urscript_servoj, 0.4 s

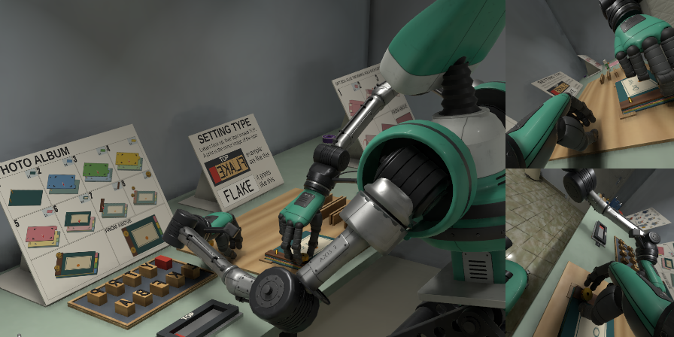R joints 121 32 -125 121 89 -23 4, 382 32 820, 1 1 -100, 15 99 1, 31, tips 15 23 124, 24 70 125, 6 70 125, -10 41 64, -22 39 59. L joints 43 31 -29 82 101 -68 -60, 540 71 806, -4 -51 -86, -25 84 -49, 12, tips 15 -34 124, 21 -61 126, 4 -61 125, -12 -61 122, -28 -64 109. Torso joints 189. Base. Camera -425 1378 1522, 55 -78 -31, -82 -57 0
servoj([2.1076, 0.5643, -2.1861, 2.1138, 1.5544, -0.4072, 0.0770]) # right
rq_move(172) # right
set_thumb([0.015, 0.023, 0.124]) # right
set_index([0.024, 0.070, 0.125]) # right
set_middle([0.006, 0.070, 0.125]) # right
set_ring([-0.010, 0.041, 0.064]) # right
set_little([-0.022, 0.039, 0.059]) # right
servoj([0.7472, 0.5351, -0.5096, 1.4348, 1.7594, -1.1930, -1.0469]) # left
rq_move(224) # left
set_thumb([0.015, -0.034, 0.124]) # left
set_index([0.021, -0.061, 0.126]) # left
set_middle([0.004, -0.061, 0.125]) # left
set_ring([-0.012, -0.061, 0.122]) # left
set_little([-0.028, -0.064, 0.109]) # left
set_torso([0.189])
set_base([0.000, 0.000, 0.0000])

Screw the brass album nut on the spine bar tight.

servoj([1.8227, 0.5917, -1.8925, 1.9043, 2.0185, -0.7690, -0.8448]) # right
rq_move(171) # right
set_middle([0.006, 0.070, 0.126]) # right
set_ring([-0.010, 0.041, 0.066]) # right
set_little([-0.021, 0.040, 0.059]) # right
servoj([0.7424, 0.5298, -0.5126, 1.4180, 1.7574, -1.1931, -1.0614]) # left
rq_move(170) # left
set_thumb([0.011, -0.015, 0.127]) # left
set_middle([0.004, -0.061, 0.126]) # left
set_base([0.000, 0.000, 0.0001])
